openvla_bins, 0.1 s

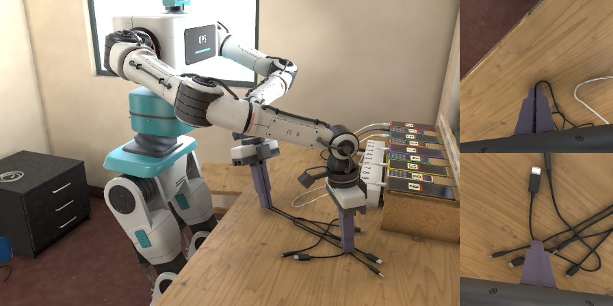R 272 213 916, 17 91 38, -7 -37 93, 0. L 98 135 1077, 21 97 8, 80 -22 56, 2. Base. Camera 557, 0 -93 -37

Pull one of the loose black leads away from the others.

128 128 128 128 128 128 0 120 122 140 128 135 131 0 128 128 128
